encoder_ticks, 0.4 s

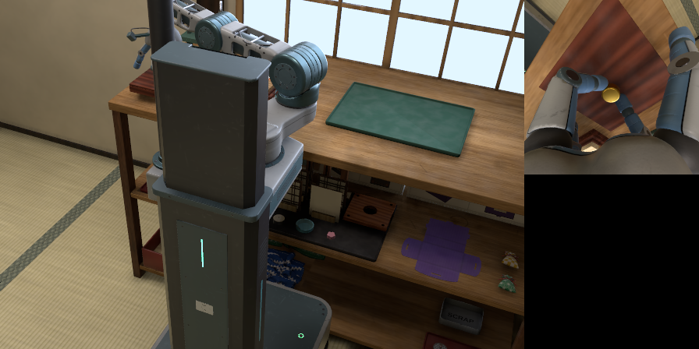R joints 18 -93 78 12 43 90 32, 406 448 853, 0 0 -100, 100 0 0, 22, tips 0 -21 155, 104 0 152, 0 20 155, -105 0 153. Torso joints 544. Base. Camera -1109 -482 1737, 75 29 -59, 38 -92 3
2254,990,2930,2187,2542,3072,2407,22,0,-21,155,104,0,152,0,20,155,-105,0,153,544,0,0,2048

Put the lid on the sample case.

2260,988,2895,2222,2541,3072,2404,7,0,-10,150,97,0,156,0,3,146,-100,0,155,545,0,0,2048
